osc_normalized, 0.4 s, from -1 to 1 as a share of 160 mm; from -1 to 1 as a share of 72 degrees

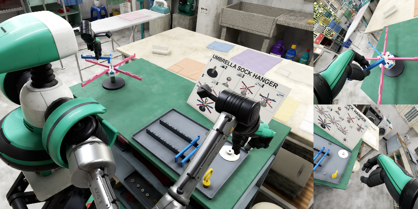R 333 -527 1132, 0 0 -100, 99 -17 0, 17, tips 15 31 125, 24 63 126, 6 63 126, -10 40 66, -21 39 60. L 446 378 1062, 0 9 -100, -67 -74 -7, 3, tips 15 -38 124, 24 -56 126, 6 -56 125, -10 -42 56, -22 -42 51. Base. Camera -106 -646 1578, 56 57 -61, 71 -70 0

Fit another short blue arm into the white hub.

[0.000, 0.000, 0.000, 0.000, 0.000, 0.000, 0.63, 0.000, 0.000, 0.000, 0.000, 0.000, 0.000, 0.000, 0.000, 0.000, 0.000, 0.000, 0.000, 0.000, 0.000, 0.000, 0.015, 0.230, -0.234, 0.000, 0.003, 0.107, 1.00, 0.000, 0.000, 0.000, 0.000, 0.008, -0.005, 0.000, 0.000, 0.000, 0.000, 0.000, 0.000, 0.000, 0.000, 0.000, 0.000, 0.000, 0.000]
